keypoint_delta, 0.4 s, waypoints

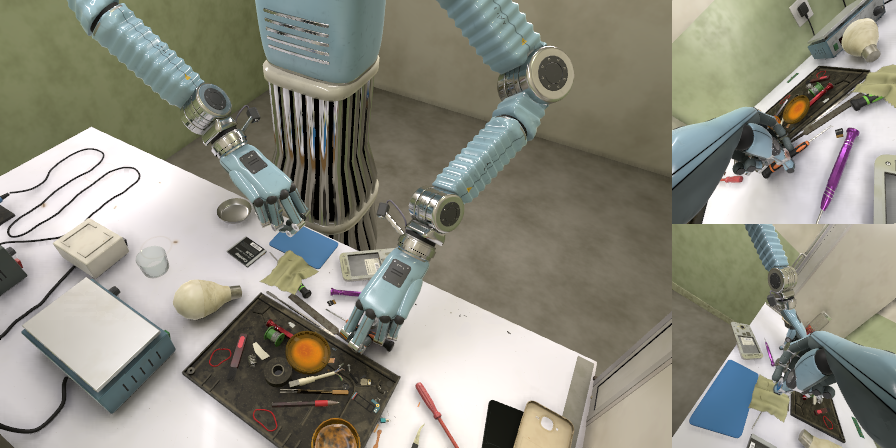R -87 574 551, 1 100 -1, 75 -1 -66, 1, tips 16 76 127, 26 94 128, 7 93 127, -9 63 71, -20 61 63. L 70 663 375, 0 100 0, 58 0 81, 16, tips 17 -73 126, 26 -105 127, 7 -106 127, -9 -63 71, -21 -60 63. Camera 679, 1 72 69, 100 -2 0

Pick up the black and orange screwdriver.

R500500500497500503504500497t500499500i500500500m500500500r500500500l500500500 L497500496497500495505500506t499502502i500508500m500508500r500500501l501500500
